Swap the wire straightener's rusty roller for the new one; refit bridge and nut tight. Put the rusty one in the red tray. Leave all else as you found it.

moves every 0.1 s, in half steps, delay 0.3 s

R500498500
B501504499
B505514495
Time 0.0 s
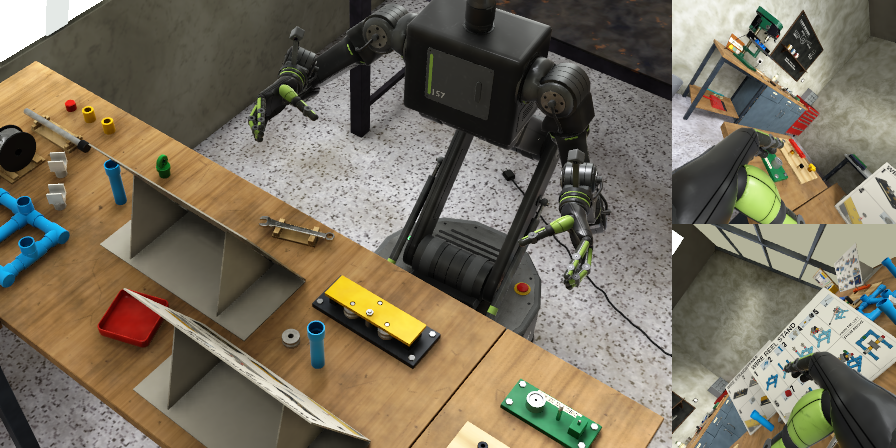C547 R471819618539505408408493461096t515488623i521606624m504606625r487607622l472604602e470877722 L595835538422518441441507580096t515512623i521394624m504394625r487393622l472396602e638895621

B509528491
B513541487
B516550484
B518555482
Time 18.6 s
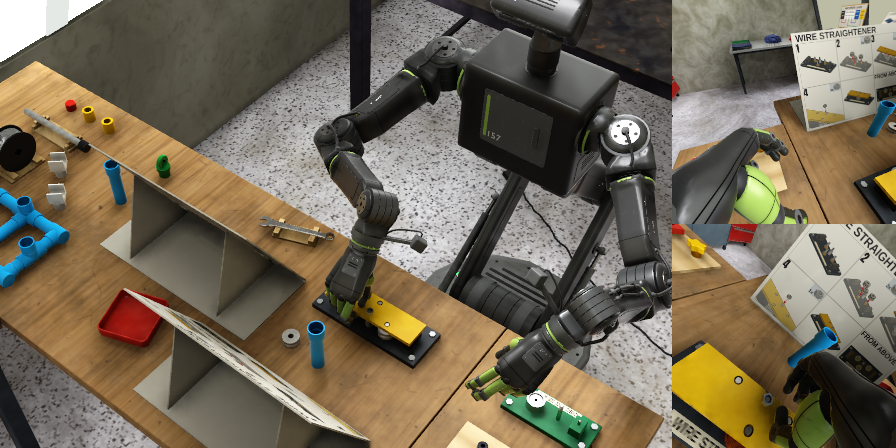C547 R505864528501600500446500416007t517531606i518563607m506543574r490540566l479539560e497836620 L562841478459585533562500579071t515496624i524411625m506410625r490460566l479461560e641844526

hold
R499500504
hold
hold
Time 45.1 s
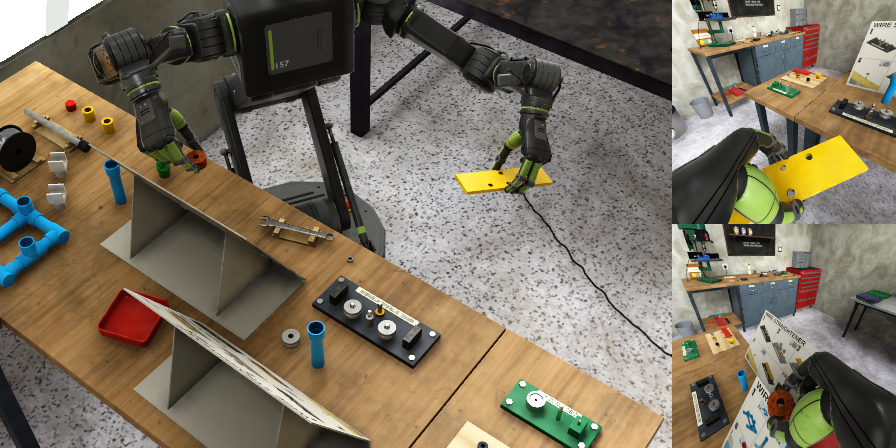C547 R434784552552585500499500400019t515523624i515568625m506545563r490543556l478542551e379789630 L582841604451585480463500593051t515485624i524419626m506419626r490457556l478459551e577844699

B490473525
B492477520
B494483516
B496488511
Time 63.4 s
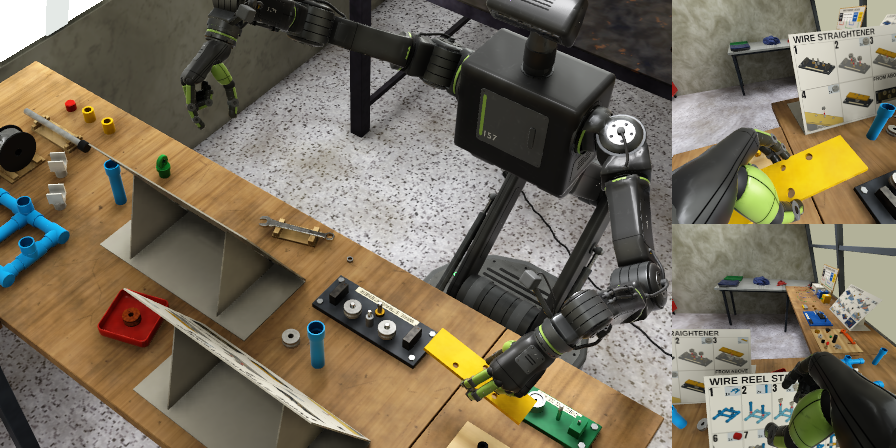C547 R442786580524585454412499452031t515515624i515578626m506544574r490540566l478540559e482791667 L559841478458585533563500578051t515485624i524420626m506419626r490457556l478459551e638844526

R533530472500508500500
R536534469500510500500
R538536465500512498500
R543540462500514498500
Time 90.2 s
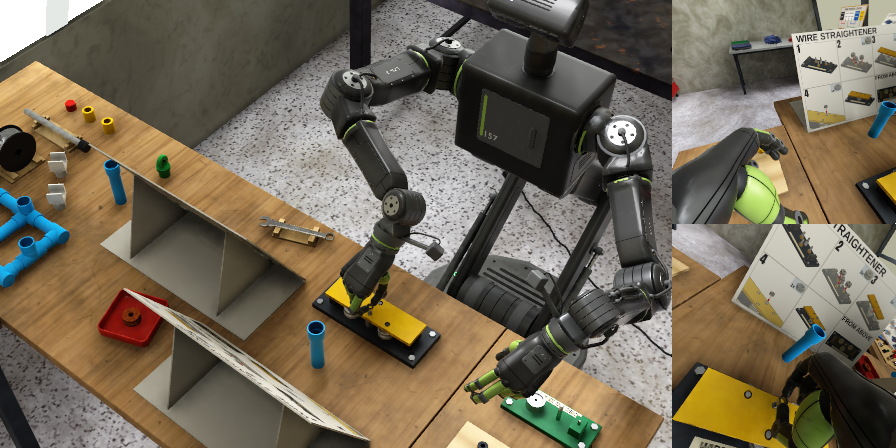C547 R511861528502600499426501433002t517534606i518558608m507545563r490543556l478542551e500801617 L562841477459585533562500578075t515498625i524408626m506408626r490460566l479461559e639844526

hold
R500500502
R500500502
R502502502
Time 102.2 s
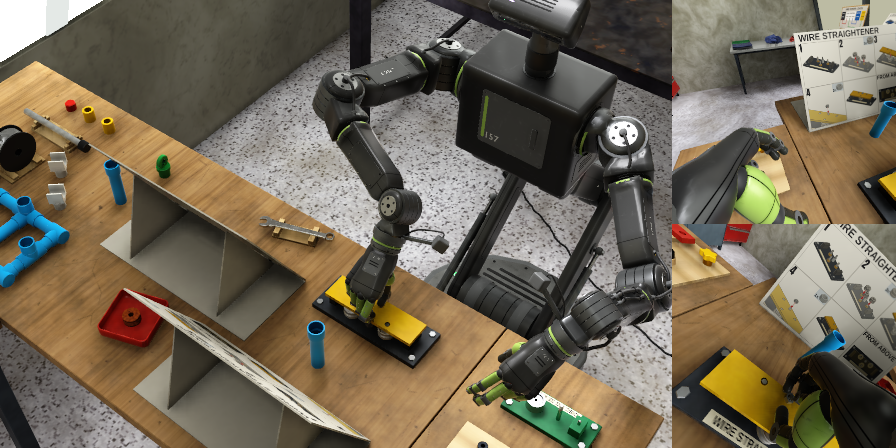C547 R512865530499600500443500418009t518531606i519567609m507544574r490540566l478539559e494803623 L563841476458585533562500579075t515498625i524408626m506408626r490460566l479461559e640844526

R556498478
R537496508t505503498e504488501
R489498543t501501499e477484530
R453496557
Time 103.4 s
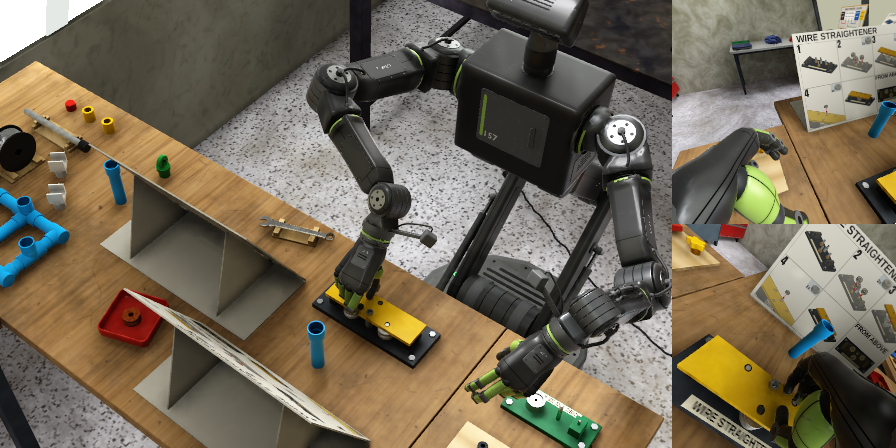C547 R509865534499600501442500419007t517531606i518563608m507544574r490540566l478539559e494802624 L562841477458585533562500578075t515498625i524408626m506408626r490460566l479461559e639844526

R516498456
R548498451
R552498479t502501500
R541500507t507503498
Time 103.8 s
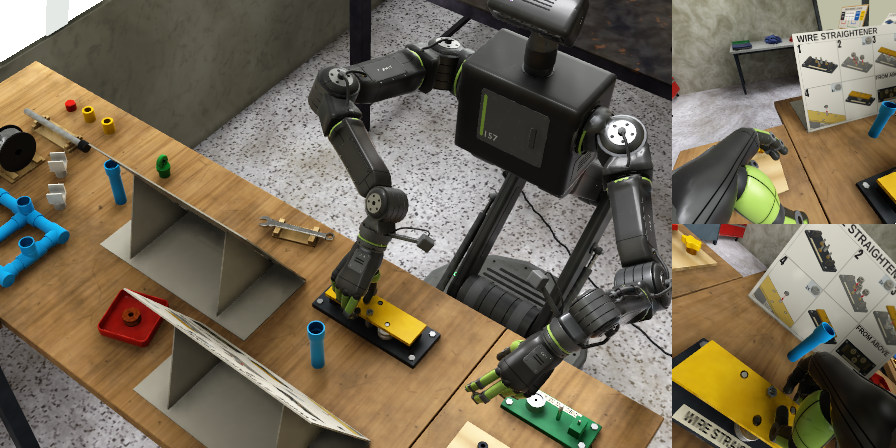C547 R508865528499600501442501419008t515530606i518563608m507544574r490540566l478539559e497804619 L562841477459585533562500578075t515498625i524408626m506408626r490460566l479461559e639844526

R489502543t503501499
R451496555t501500500
R449496528
R468498495
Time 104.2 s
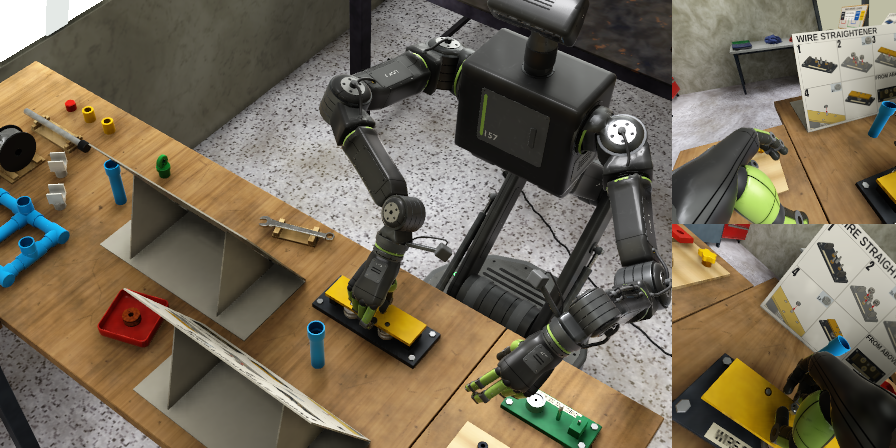C547 R516865527499600501442500418007t517531606i518563608m507544574r490540566l478539559e498803619 L562841477458585533562500579075t515498625i524408626m506408626r490460566l479461559e639844526

R513496460
R550498448
R554500477
R541500509
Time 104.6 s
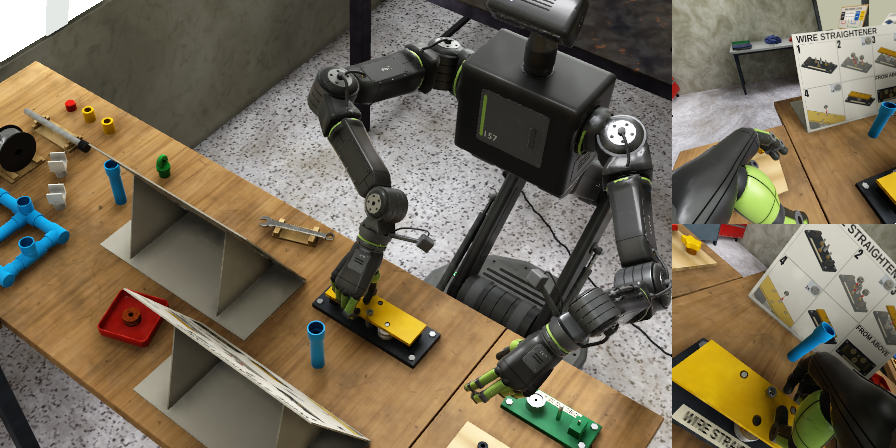C547 R507865530500600500442500419007t518531606i518563608m507544574r490540566l478539559e497804620 L561841478459585533562500578075t515498625i524408626m506408626r490460566l479461559e639844526

R487500542t503501499
R451496557t501500500
R460496542
R485500523
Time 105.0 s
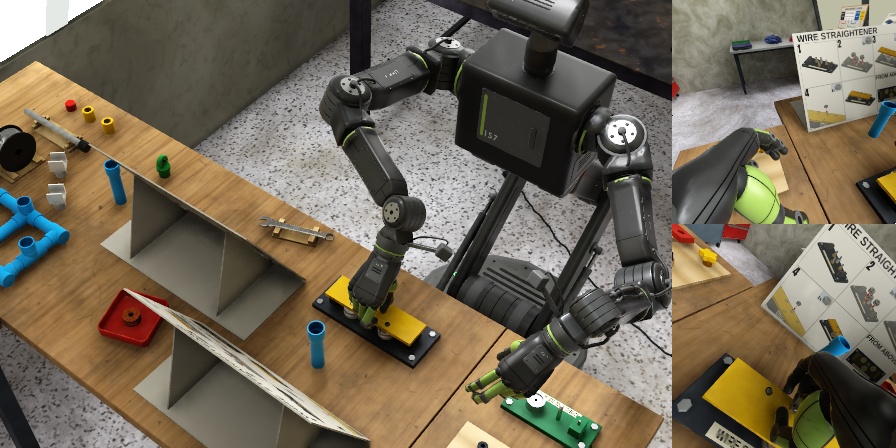C547 R514865528499600501442500419008t518531607i518563608m507544574r490540566l478539559e498803619 L563841477458585533562500579075t515498625i524408626m506408626r490460566l479461559e639844526

hold
hold
hold
hold
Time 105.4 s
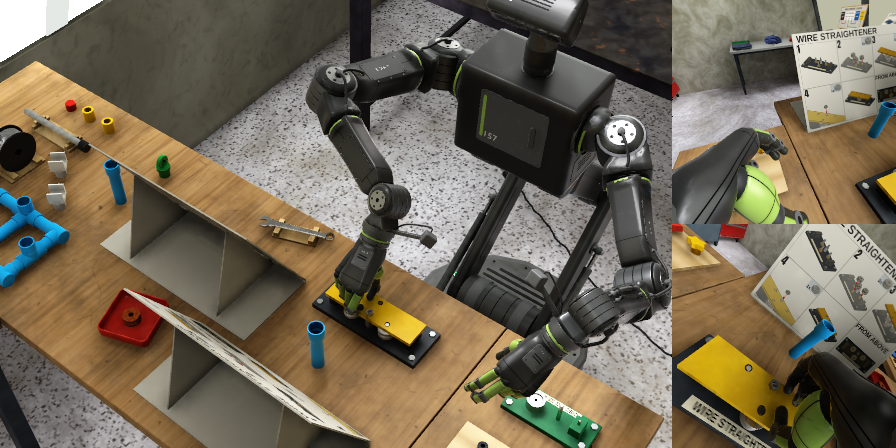C547 R509865534499600500442500419008t518531607i518563608m507544574r490540566l478539559e494803624 L562841478459585533562500578075t515498625i524408626m506408626r490460566l479461559e639844526

R499486504
R499472504
R499458504498500498500
R496448507497500495500
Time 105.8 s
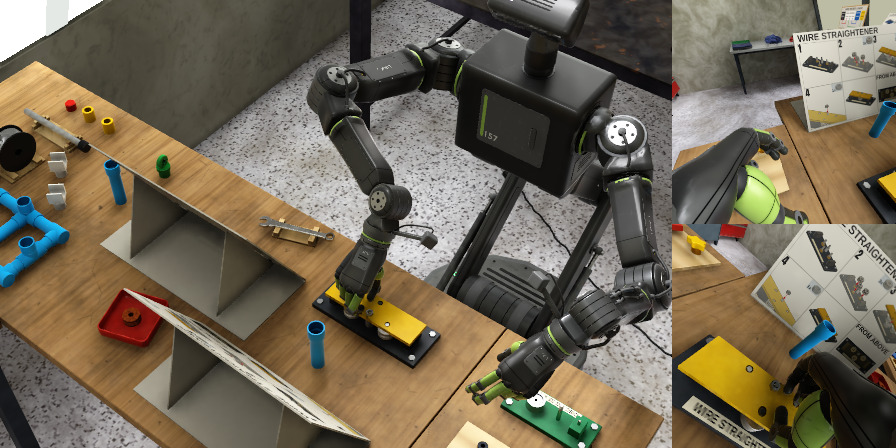C547 R509865534499600501442500419008t518531607i518563608m507544574r490540566l478539559e494802624 L562841477458585533562500578075t515498625i524408626m506408626r490460566l479461559e639844526

R484436519495500493500
R470434532492502490500
R454436551488502487500
R443440565489502485500e460490589
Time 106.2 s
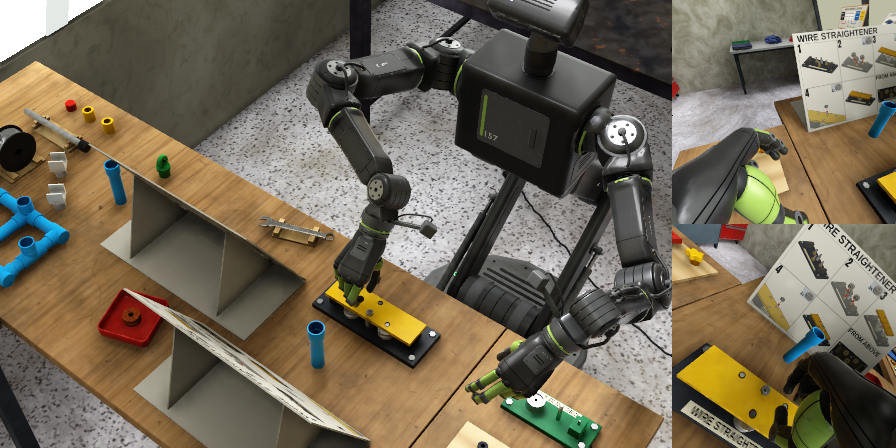C547 R508855534502600499442500419008t518531607i518563608m507544574r490540566l478539559e492798628 L562841477458585533562500578075t515498625i524408626m506408626r490460566l479461559e639844526

R433450573487502483500e460502596
R430462577487500483500e463514602
R427472578487500483500
R425478580487502483500
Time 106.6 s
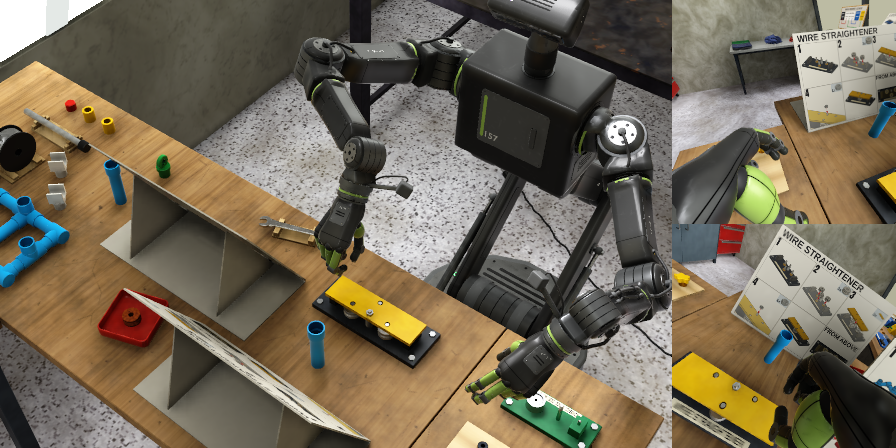C547 R498842545511599491440500420008t518531607i518563608m507544574r490540566l478539559e484796647 L562841477458585533562500578075t515498625i524408626m506408626r490460566l479461559e639844526

R423486581487502483500
R425492580487502485500
R435500572489502485500
R443504563489502485500
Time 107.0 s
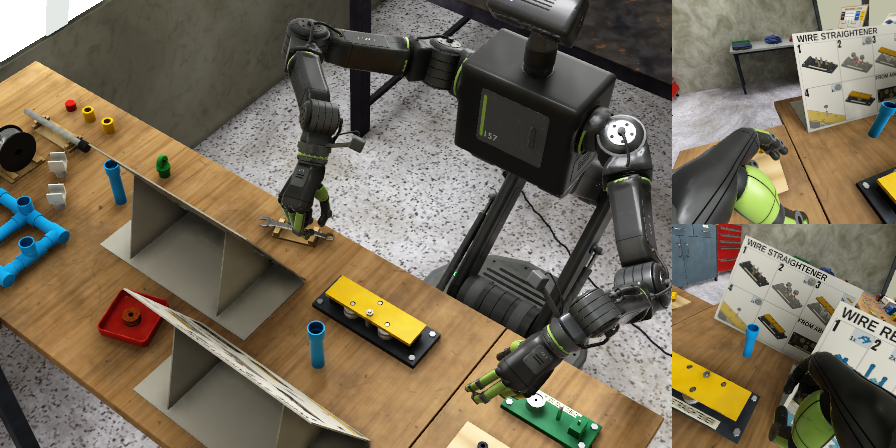C547 R480836564526595480439500420008t518531607i518563608m507544574r490540566l478539559e478803669 L562841477458585533562500578075t515498625i524408626m506408626r490460566l479461559e639844526

R452508551490502488500
R463512539492502490500
R476514527493500492500
R486514517495500493500
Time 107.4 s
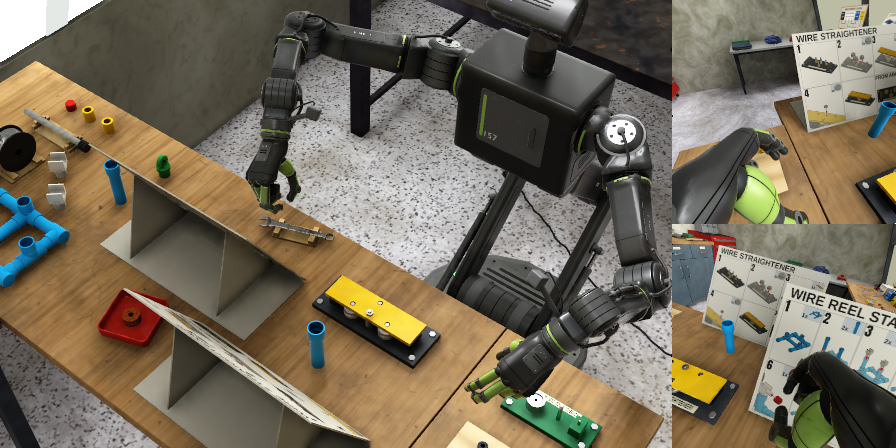C547 R468837576534590473438500421008t518531607i518563608m507544574r490540566l478539559e478810684 L562841478459585533562500578075t515498625i524408626m506408626r490460566l479461559e639844526

hold
R502500502
hold
hold
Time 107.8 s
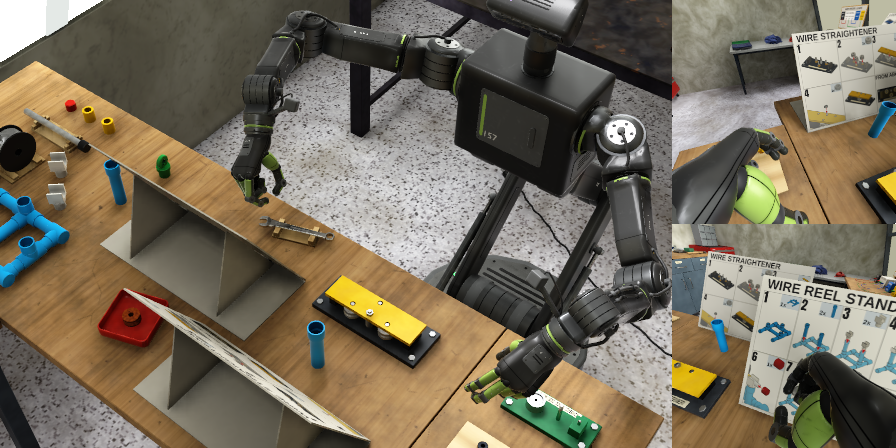C547 R463840581540586469438500422008t518531607i518563608m507544574r490540566l478539559e478813688 L562841478459585533562500578075t515498625i524408626m506408626r490460566l479461559e639844526

R502498500
hold
R504500499
hold
R504498499
hold
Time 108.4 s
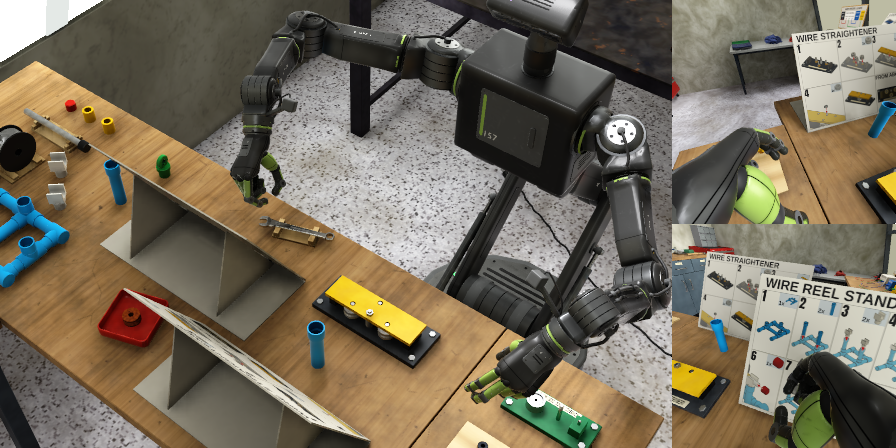C547 R464840581540586469438500422008t518531607i518563608m507544574r490540566l478539559e478813688 L562841478459585533562500578075t515498625i524408626m506408626r490460566l479461559e639844526

hold
B500499500
B500492500
B500478500
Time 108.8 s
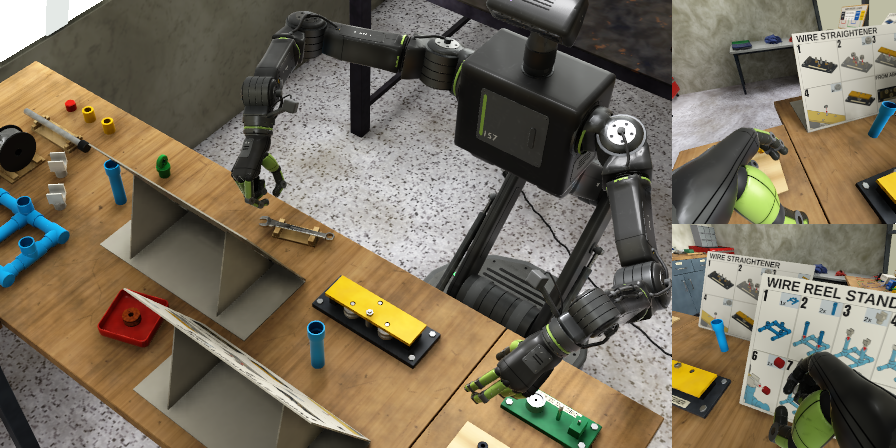C547 R464840580540586469438501422008t518531607i518563608m507544574r490540566l478539559e478813688 L562841478459585533562500578075t515498625i524408626m506408626r490460566l479461559e639844526

R496500507498500500500 B499464500
R489502512 B499454499
B499449499
B499450500
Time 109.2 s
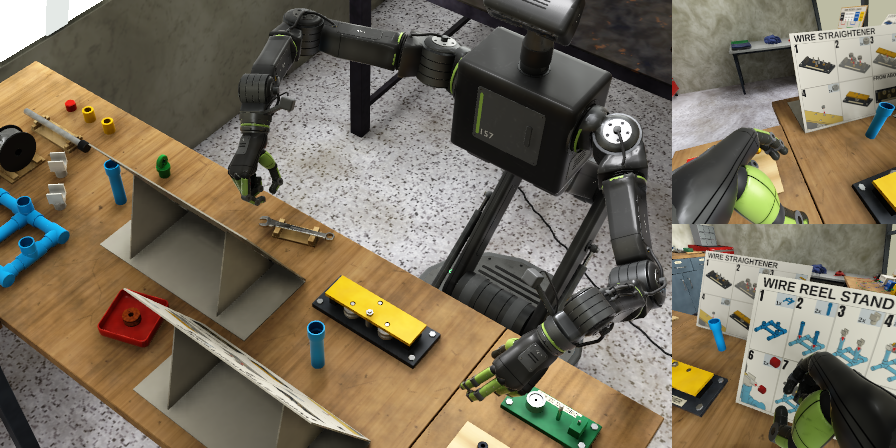C547 R456840587540586469438500422008t518531607i518563608m507544574r490540566l478539559e471814693 L554841484458585533562500578075t515498625i524408626m506408626r490460566l479461559e632844532

B499458500
B499469500
B499484500
hold
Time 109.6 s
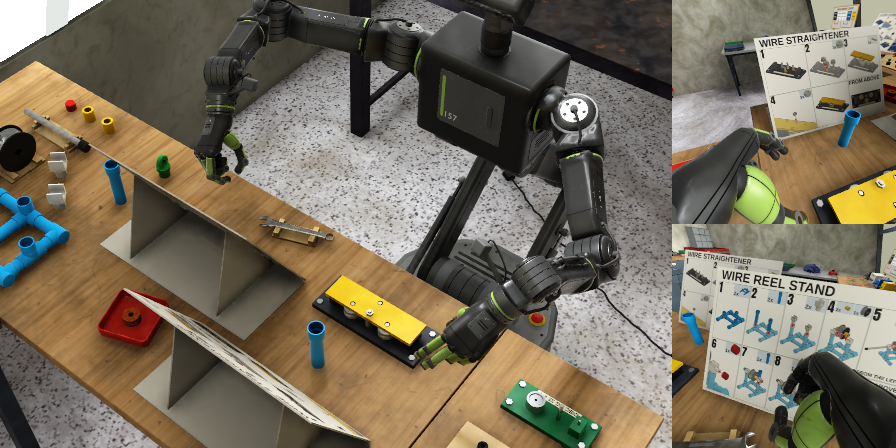C547 R440841601540586468438500422008t518531607i518563608m507544574r490540566l478539559e455814707 L537841497459585533562500578075t515498625i524408626m506408626r490460566l479461559e616844545

hold
hold
hold
hold
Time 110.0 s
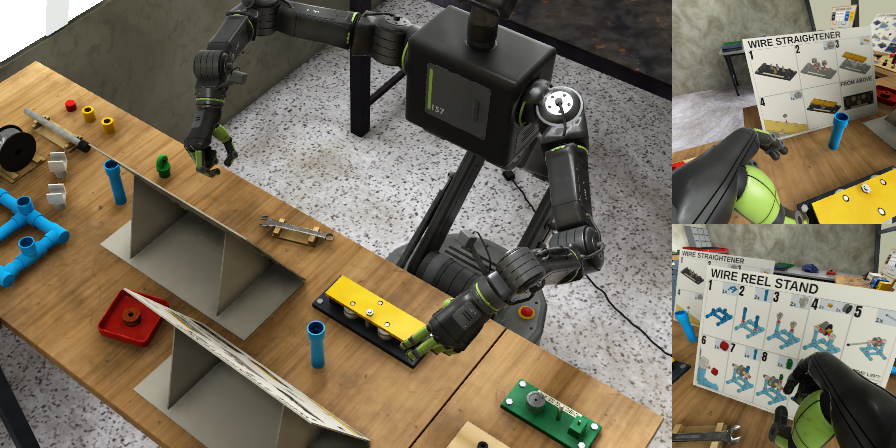C547 R438840602540586469438500422008t518531607i518563608m507544574r490540566l478539559e452813709 L536841499458585533562500578075t515498625i524408626m506408626r490460566l479461559e613844548

hold
hold
hold
Lm500501499
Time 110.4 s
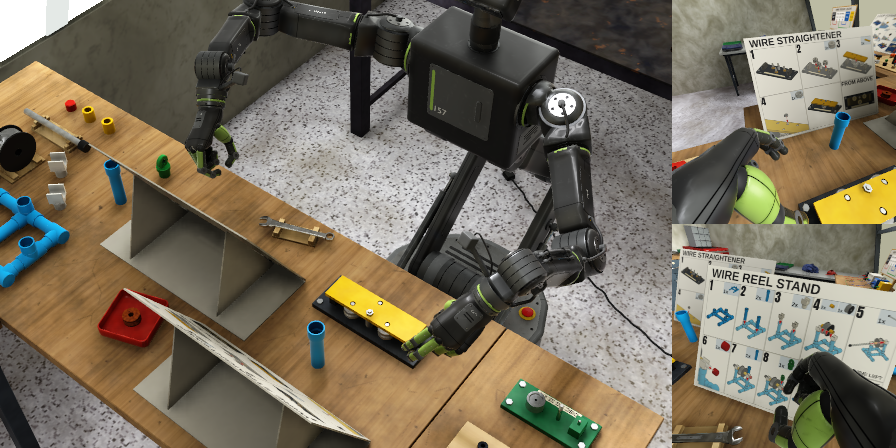C547 R438840603540586468438500422008t518531607i518563608m507544574r490540566l478539559e452814710 L535841500459585533562500578075t515498625i524408626m506408626r490460566l479461559e613844548

Lt500502500i498497500m500507498
Lt500506500i496492500m499527489
Lt500511499i493489499m499540471
Lt500511498i493490498m500538460
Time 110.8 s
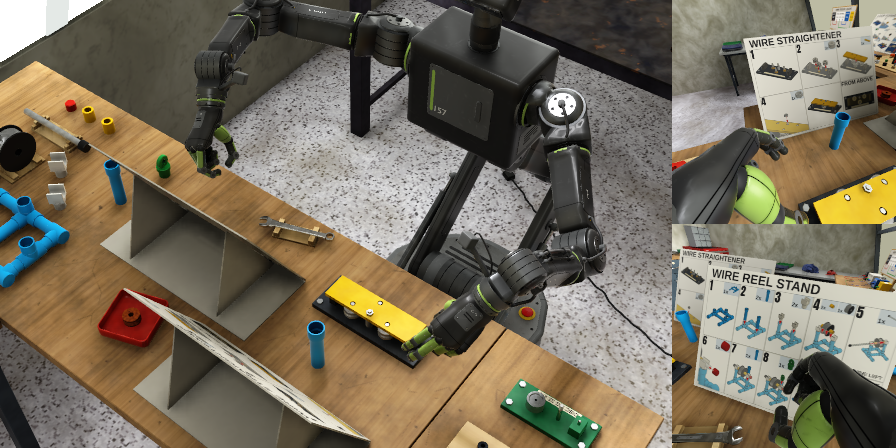C547 R438840602540586468438500422008t518531607i518563608m507544574r490540566l478539559e452814710 L536841499459585533562500578074t515499625i523406626m506413624r490460566l479461559e613844548

Li497494498m500520464
Li498498499m501506482
Lm501501491
Lm501501495
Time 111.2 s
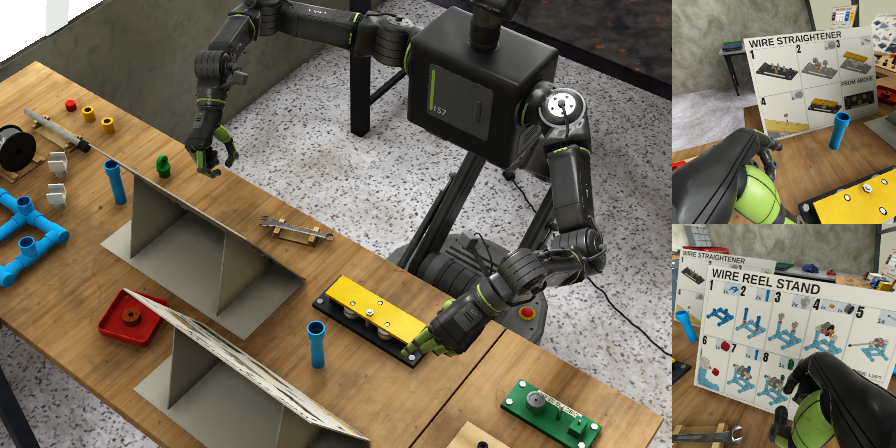C547 R438840602540586468438500422008t518531607i518563608m507544574r490540566l478539559e452813710 L536841499459585533562500578070t515510623i516395624m505455584r490460566l479461559e613844548

Lt500501500
hold
hold
hold
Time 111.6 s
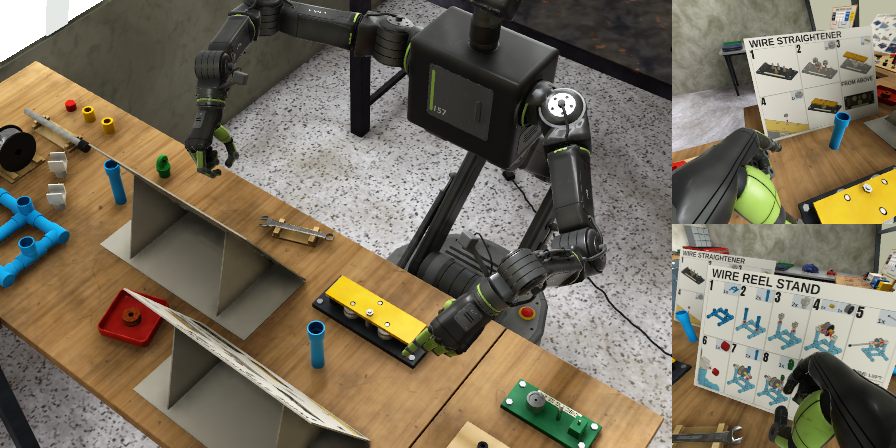C547 R438840602540586468438500422008t518531607i518563608m507544574r490540566l478539559e452813710 L536841499459585533562500578070t515512623i516397625m507457574r490460566l479461559e613844548

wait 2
L494498517500496500500t500494502i499503501
L484498533500494500500t500484501i499512501
L478500546498494500500t501484499i500512500
L471500557498494502500t500489497i500510497
L464502570500492502500t500492492i500509488
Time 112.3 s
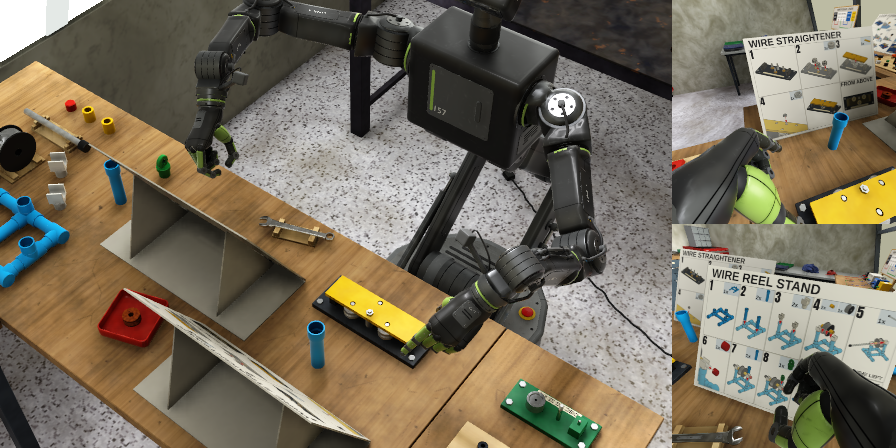C547 R438840602540586469438500422008t518531607i518563608m507544574r490540566l478539559e452813710 L533841504458585531560500580055t515502625i515406626m507457574r490460566l479461559e614846548

L458502581500492500500t501489485i501511483
L452502590498492500500t501490486i501510486
L451504594498492500500t501489490i501510493
L450506596500492500500t501489496i501510498
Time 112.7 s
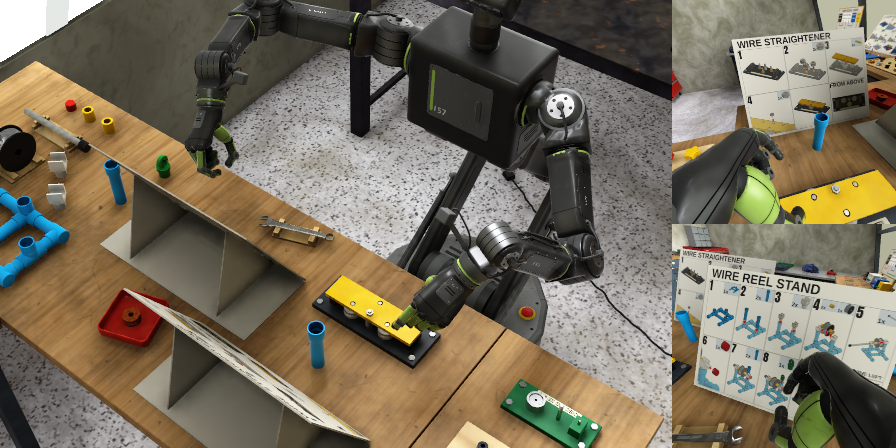C547 R438840602540586469438500422008t518531607i518563608m507544574r490540566l478539559e452813710 L526842517456585528555501583036t516489616i515419615m507457574r490460566l479461559e612851550

L453508594500492500500t501494499i501505500
L451508594500492500500t500498500i501505500
L450510596498492500500
L451512594498492500500i500502500
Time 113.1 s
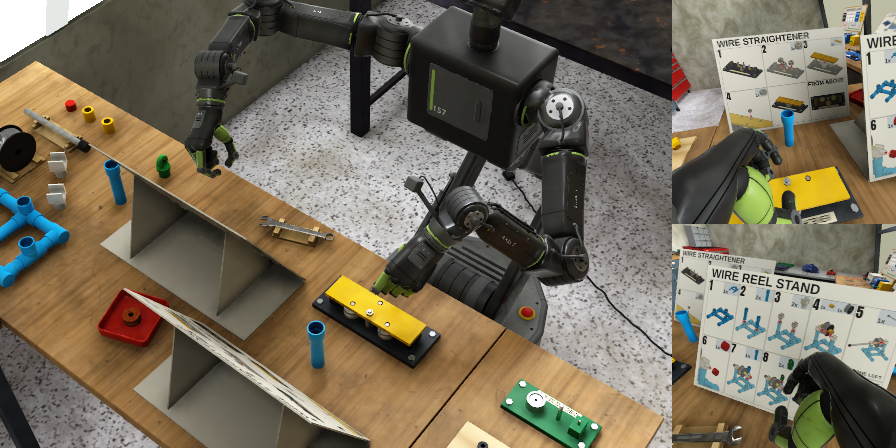C547 R438840602540586468438500422008t518531607i518563608m507544574r490540566l478539559e452813710 L514844537454585524549502587018t517477606i517431608m507457574r490460566l479461559e605856553

L453514594500492502500t501497500
L453516592500492502500t501496500
L453520594498492500500t500498499i500503499r500500499e436502529
L454524590498492500500t500498500i500501500r500501500e445484519
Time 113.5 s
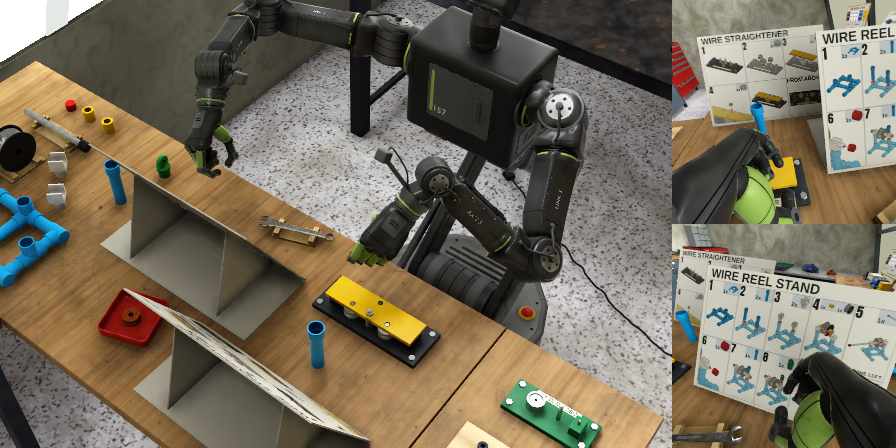C547 R438840602540586468438500422008t518531607i518563608m507544574r490540566l478539559e452813710 L501847560452585520543503590015t517475607i517433608m507457574r490460566l479461559e592859557

L456526587498492500500i500499500e454468506
L460532577500492500500e458464505
L468534563500492502500i500499500e464470506
L478536546500494502500r500499500e474482507
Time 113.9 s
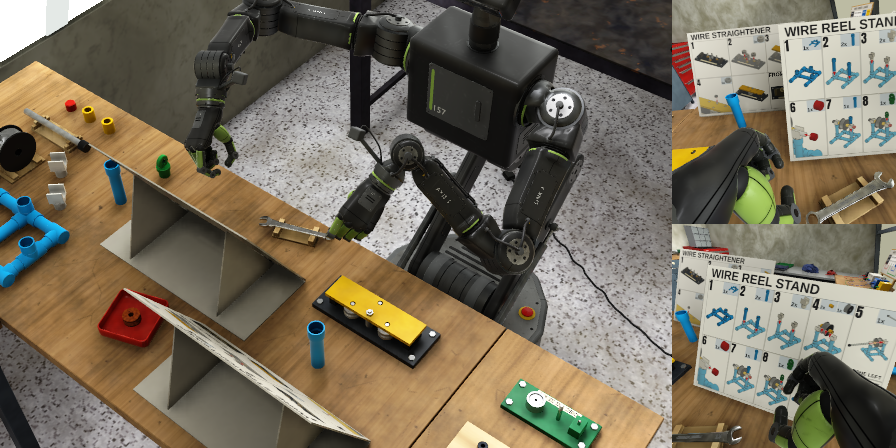C547 R438840603540586468438500422008t518531607i518563608m507544574r490540566l478539559e452813710 L490853580451586515537505593012t517473607i517434608m507457574r490460566l479461559e579856562

L487536532500496500500e481498512
L494530519500496500500
L500524510
L502512502
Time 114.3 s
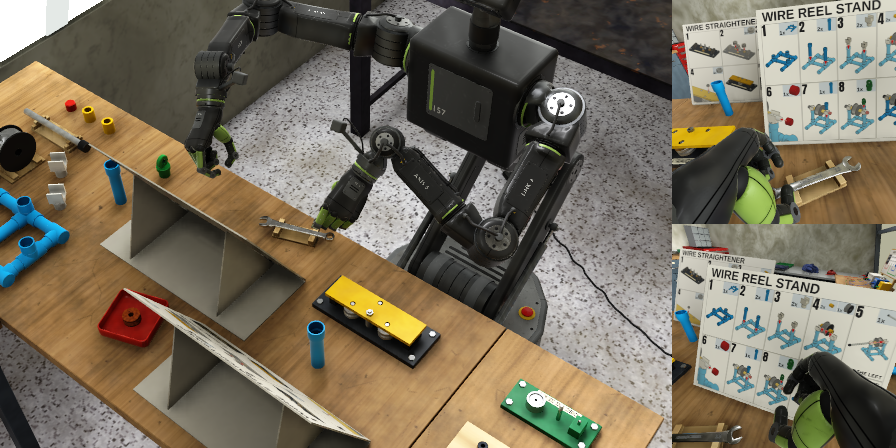C547 R438840603540586468438500422008t518531607i518563608m507544574r490540566l478539559e452814710 L485861588450585513533505594012t517472607i517433608m507457574r490460566l479461559e573852563

L502504500
hold
hold
hold
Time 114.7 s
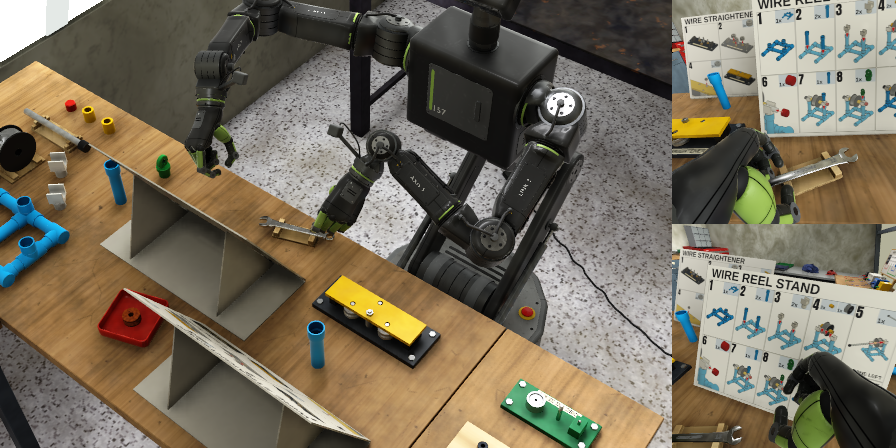C547 R438840602540586468438500422008t518531607i518563608m507544574r490540566l478539559e452813710 L484864589449585512532505595012t517472607i517433608m507457574r490460566l479461559e573854564

hold
L504496499
L505496497
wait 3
L502500500498500498500
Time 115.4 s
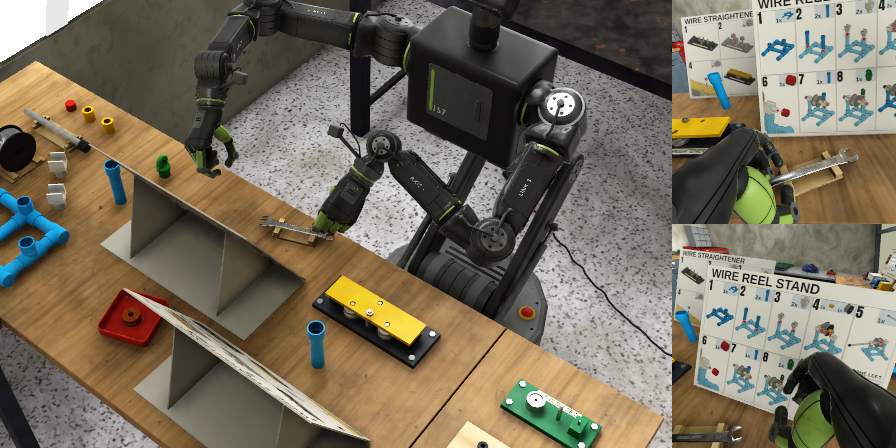C547 R438840602540586468438500422008t518531607i518563608m507544574r490540566l478539559e452813710 L485864589449585512532505595012t517472607i517433608m507457574r490460566l479461559e573854564

L498502498497500495500
L497502493497500495500
L495502493499500494500
L495502493499500494500
L497504493497500495500
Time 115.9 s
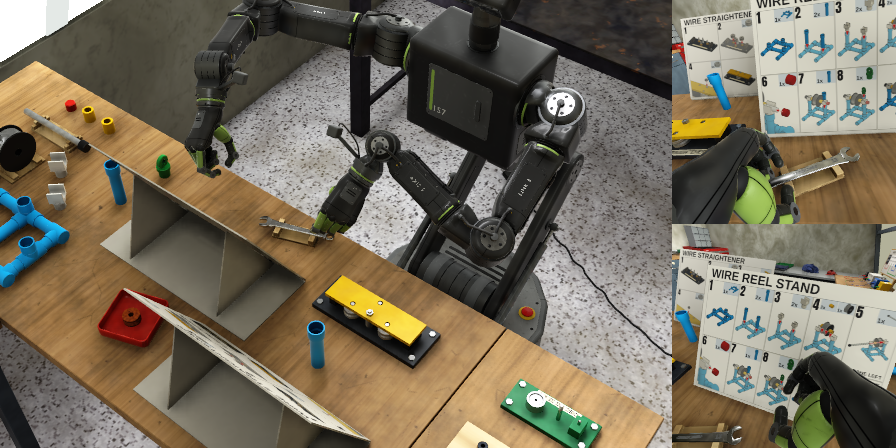C547 R438840602540586468438500422008t518531607i518563608m507544574r490540566l478539559e452813710 L484865589451587511532506595012t517472607i517433608m507457574r490460566l479461559e573853564

L499506496497500495500
L498506498
L498506498498500498500
L500508498
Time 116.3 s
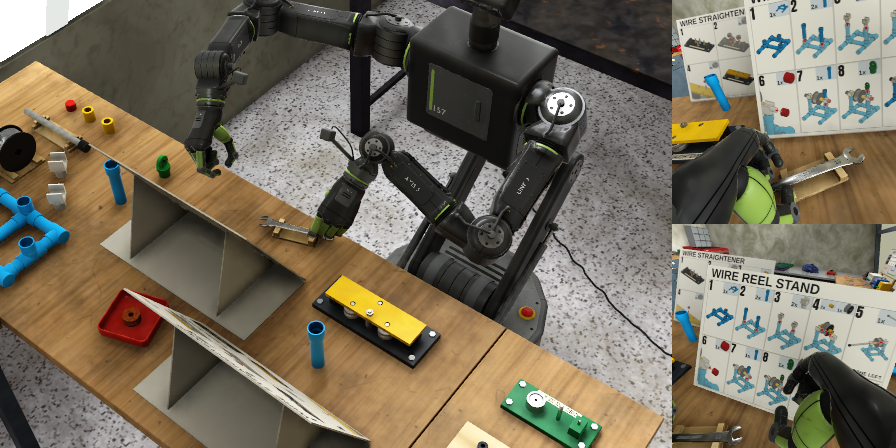C547 R438840602540586468438500422008t518531607i518563608m507544574r490540566l478539559e452813710 L483866587455589510532505595012t517472607i517433608m507457574r490460566l479461559e571853565

L502506498
L502506498
L502506500
L502504500
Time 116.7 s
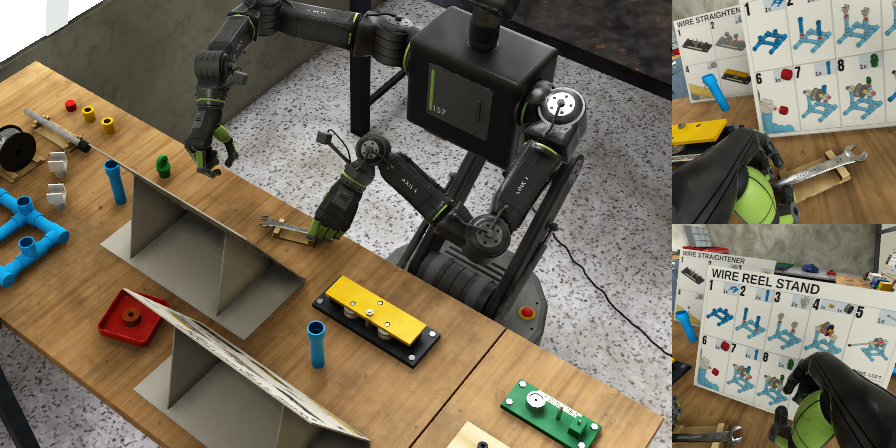C547 R438840602540586468438500422008t518531607i518563608m507544574r490540566l478539559e452813710 L482868586457590509532506594012t517472607i517433608m507457574r490460566l479461559e571853565

L502502500
hold
L504502501
hold
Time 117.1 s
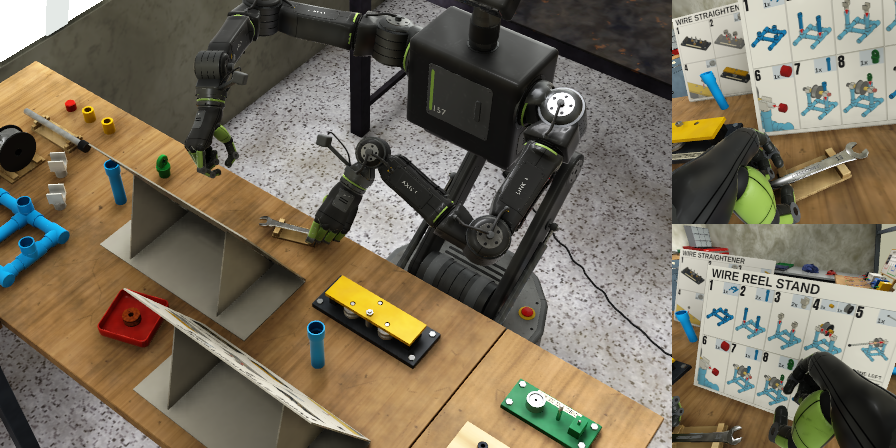C547 R438840602540586468438500422008t518531607i518563608m507544574r490540566l478539559e452813710 L482870586457590509532506594012t517472607i517433608m507457574r490460566l479461559e571854565

L504500501
L502500500
L502502500
L502502500
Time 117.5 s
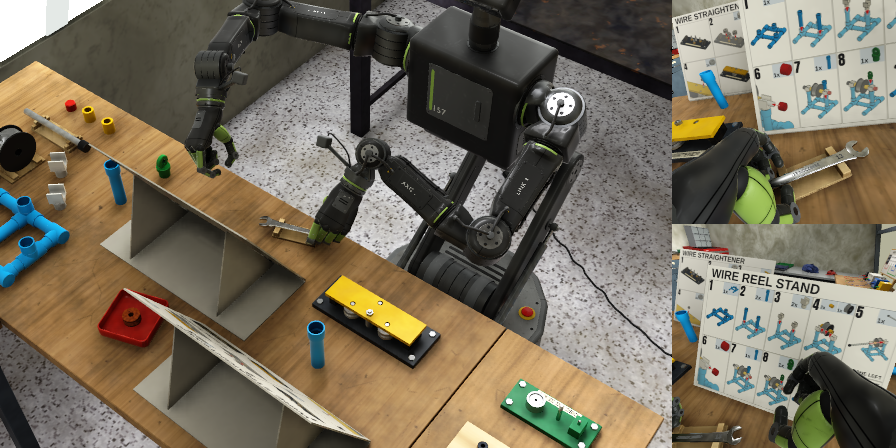C547 R438840602540586468438500422008t518531607i518563608m507544574r490540566l478539559e452813710 L482870586457590509532506595012t517472607i517433608m507457574r490460566l479461559e572854565

hold
L502502498t500501500
L502504498
L502498500
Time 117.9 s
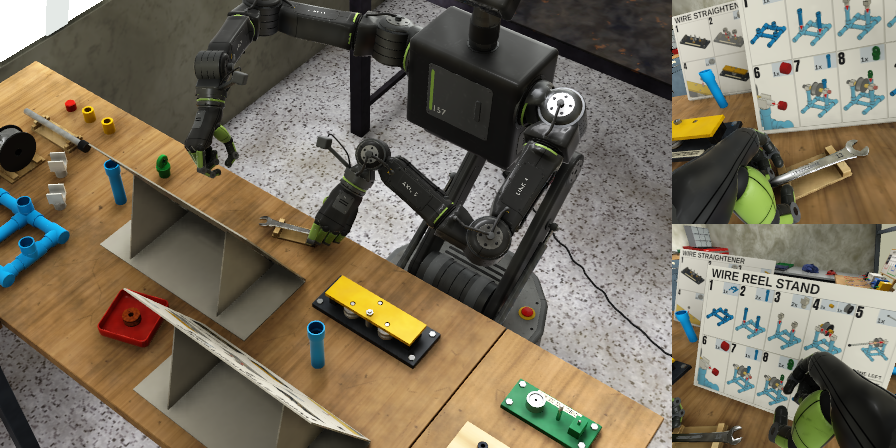C547 R438840602540586468438500422008t518531607i518563608m507544574r490540566l478539559e452813710 L482871586457590509532506594012t518472606i517433608m507457574r490460566l479461559e572854566

L502496500
Lt499501501
hold
hold
hold
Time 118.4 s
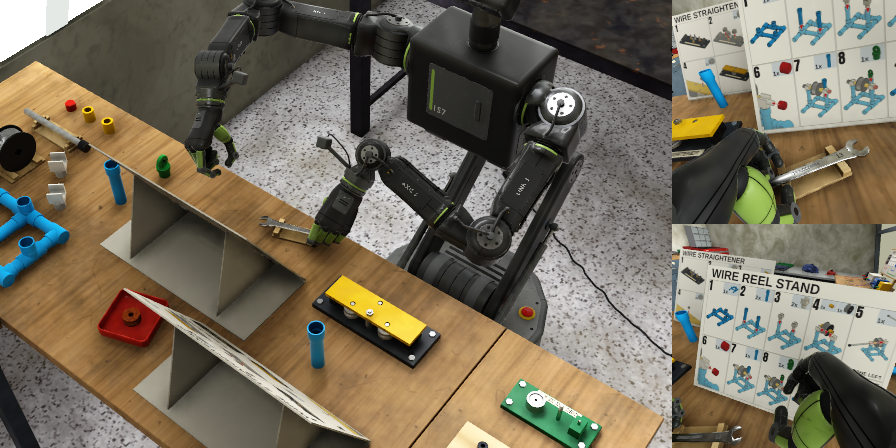C547 R438840602540586468438500422008t518531607i518563608m507544574r490540566l478539559e452813709 L482871586457590510532505595013t518473606i517433608m507457574r490460566l479461559e572854566

L495498503
L487496505502500502500
L480498506503502505500
L478500507503502507500
L480500508502500509500
L482498508502500509500
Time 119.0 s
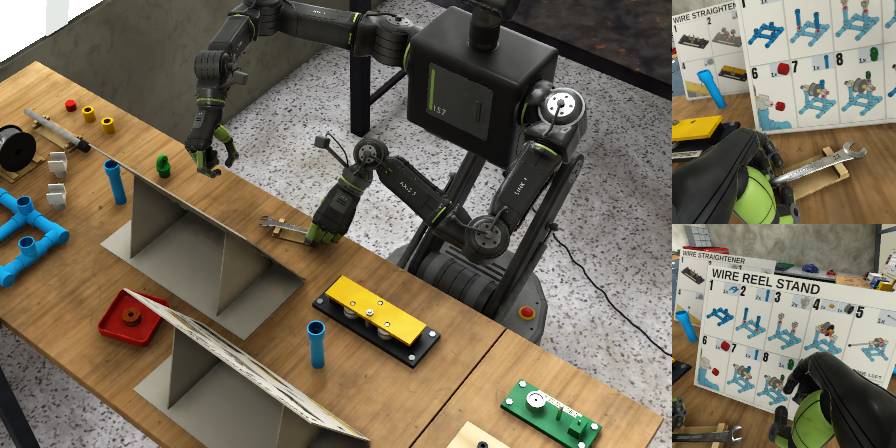C547 R438840602540586468438500422008t518531607i518563608m507544574r490540566l478539559e452813710 L480871587456589510532505594013t517473607i517433608m507457574r490460566l479461559e570854567

L485500505503500507500
L489500504
L496498501499500504500
hold
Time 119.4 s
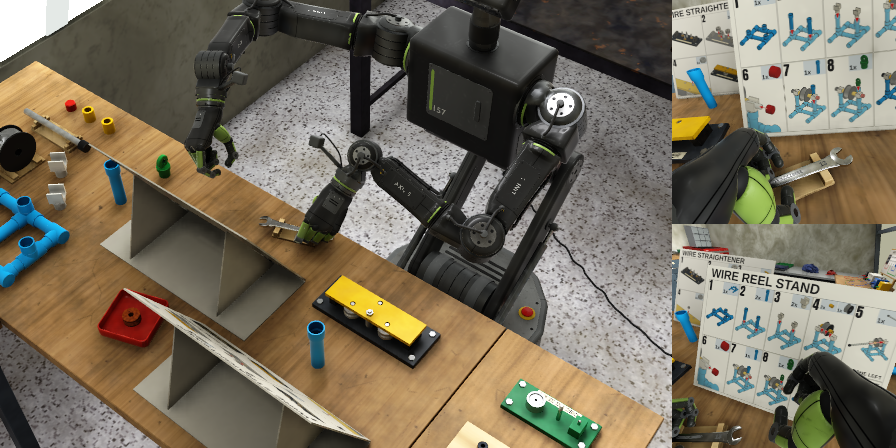C547 R438840602540586468438500422008t518531607i518563608m507544574r490540566l478539559e452813710 L475871589452587512533505594013t517473607i517433608m507457574r490460566l479461559e569856569

hold
Lt500495499i500505500
hold
Li501505500
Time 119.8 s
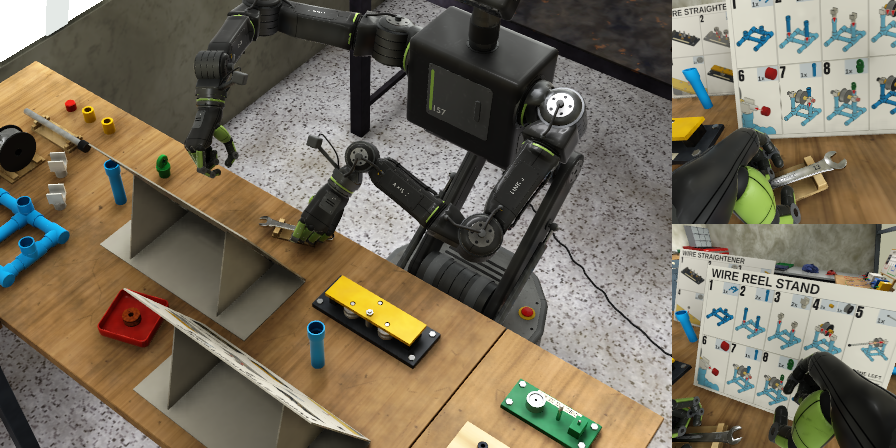C547 R438840602540586468438500422008t518531607i518563608m507544574r490540566l478539559e452813710 L473871589450586512533506594013t517473607i517433608m507457574r490460566l479461559e568856569

Lt500498500i500505500
Li500505500
Lt500498500i500505500
Lt501497500i501505500
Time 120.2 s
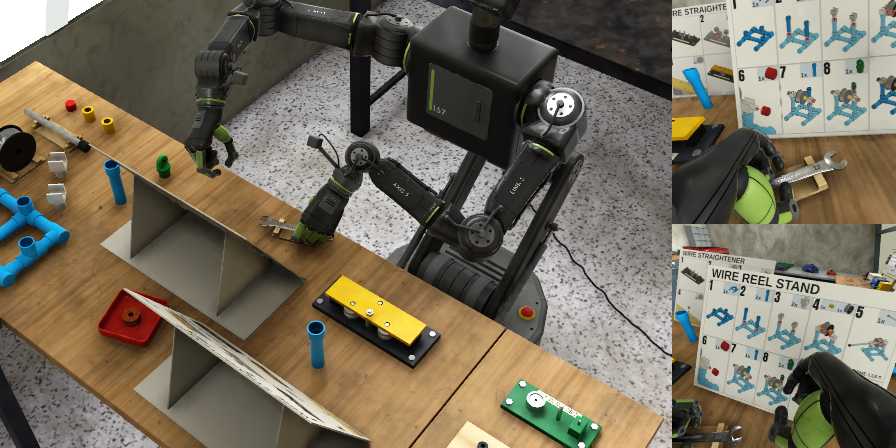C547 R438840602540586468438500422008t518531607i518563608m507544574r490540566l478539559e452813710 L473871589450586512533506594005t517468606i518440608m507457574r490460566l479461559e568856569

Lt501496500i501505500
Lt500500499i500501499
Lt500497498i500503497m500500498r500500498l500500499
Li500504497m500500497r500500497l500500497
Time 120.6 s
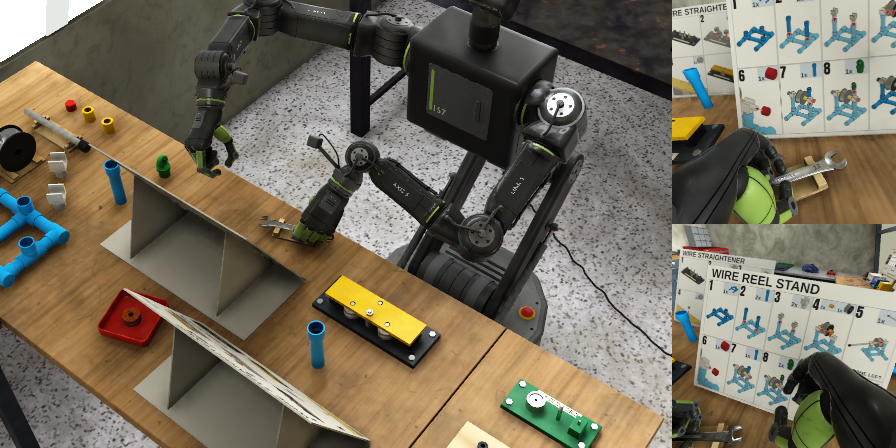C547 R438840602540586468438500422008t518531607i518563608m507544574r490540566l478539559e452813710 L473871589450586512533506594002t518467607i519443609m507457574r490460566l479461559e568856569

Lt500496499m500500497r500500497
L502496500i501505498m500500497r500500497l501500497
L502488500t500497498m500500497r500500497
L503478503m500500497r500500497l501499498
L510470508
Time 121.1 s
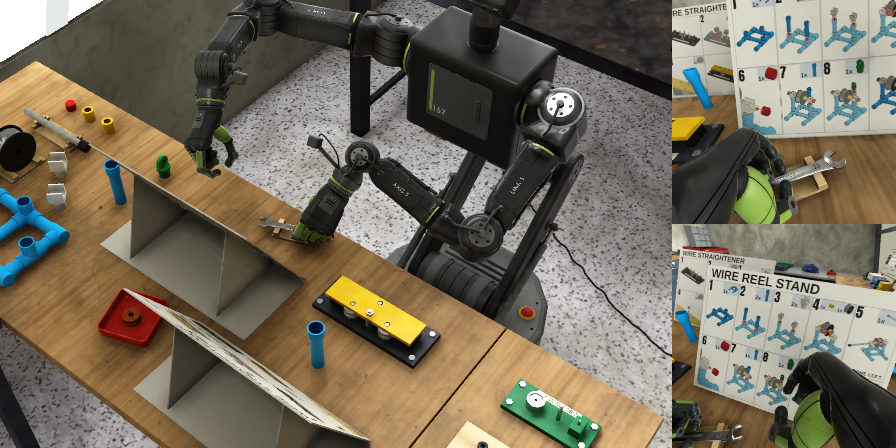C547 R438840602540586468438500422008t518531607i518563608m507544574r490540566l478539559e452813710 L473871589450586512533506594002t517467607i518443608m507457570r490460563l479461556e568856569

L521464515i501505497m500500497r500499497l500499498
L529454517500502500500e495480493
L534448512e501476486
L542454478500506498500m500499498r499499499l500499499e525480469
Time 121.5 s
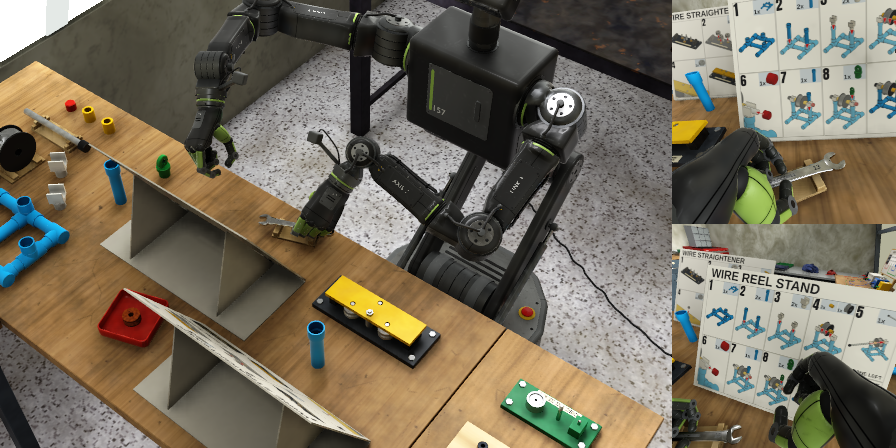C547 R438840602540586468438500422008t518531607i518563608m507544574r490540566l478539559e452813710 L475866591450586512533506594001t518466606i518443609m507457567r490459560l479460554e567854569

L548462441500510498500
L555472418500510498500
L561478411500510500500
L561484407500510500500e590494454
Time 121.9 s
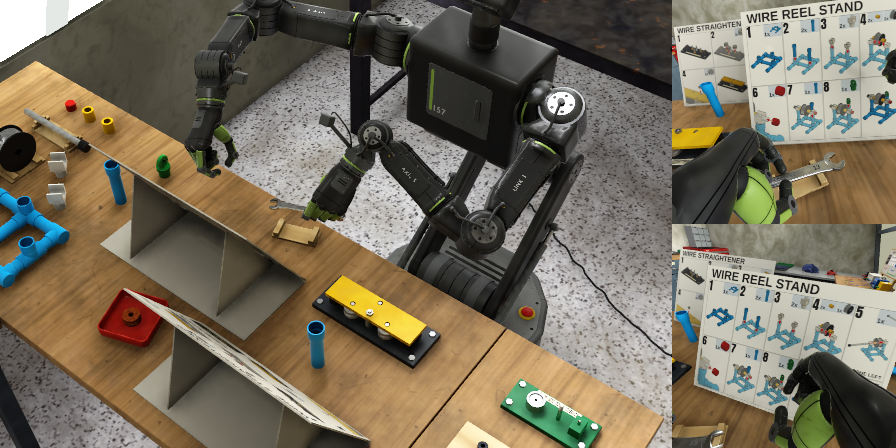C547 R438840603540586468438500422008t518531607i518563608m507544574r490540566l478539559e452813710 L482857588451586514536506593002t518466607i519443609m507456565r490459558l479459553e573850562

L561490409500508500500e593494461
L561492407500508500500e593494469
L563494407500508498500
L561496407498508500500
